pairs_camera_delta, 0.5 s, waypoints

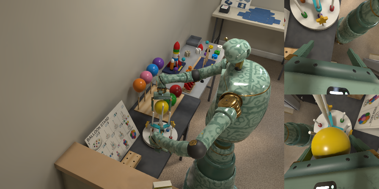R 133 102 1961, -2 98 21, -100 -1 -6, 110. L 127 340 1755, 21 42 88, 87 33 -36, 110. Base. Camera 1497, 4 -78 -62

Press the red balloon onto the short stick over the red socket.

R: position x=+5 y=-66 z=-6 | L: position x=+0 y=+0 z=+0 | base forward=+0 left=+0 turn_left=+0.0
